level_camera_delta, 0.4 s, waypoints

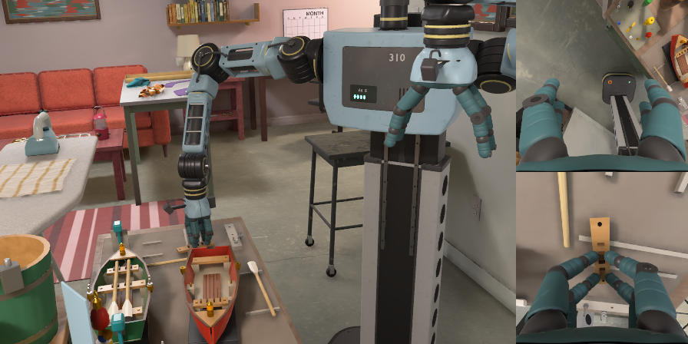R -191 641 1311, 0 100 0, -39 0 92, 7, tips 19 -12 130, 19 11 130, -19 12 130, -19 -10 130. L 255 209 726, 0 100 0, -84 0 54, 112, tips 19 66 131, 19 -66 131, -19 -66 131, -19 66 131. Base. Camera 678, -1 32 95, 100 4 0

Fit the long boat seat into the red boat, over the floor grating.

R503465485500504500493t500512495i500481491m500481491r500519491 L499500500500500500500 B500500500
